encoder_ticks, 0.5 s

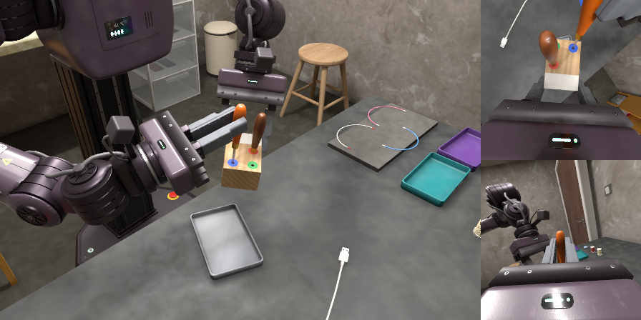R joints 80 66 -104 97 34 41 -78, 573 -137 261, 32 92 22, 94 -29 -17, 16. L joints 102 19 -91 89 -69 9 -63, 527 -66 166, 16 -38 -91, -75 -64 13, 60. Torso joints 623. Camera 890 -474 551, -53 58 -61, 74 67 0
2959,2797,863,3155,2433,2512,1156,16,3211,2259,1017,3065,1265,2147,1329,60,623

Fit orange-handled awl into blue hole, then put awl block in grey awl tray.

2941,2793,860,3150,2445,2516,1146,0,3211,2261,1018,3067,1266,2147,1329,50,623
